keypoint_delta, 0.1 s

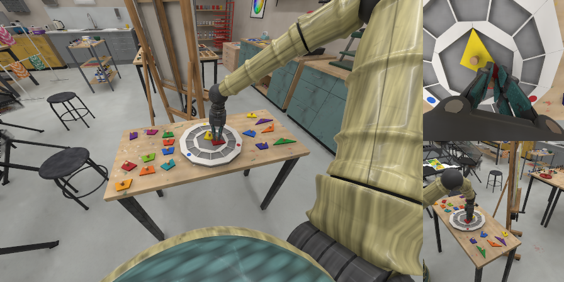R 29 499 579, 0 100 -1, 100 0 -6, 13. Base. Head -21 43. Camera 1349, 0 68 73, 100 0 0

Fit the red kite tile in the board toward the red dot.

R500500499489501501512501500 B500500500 E501500
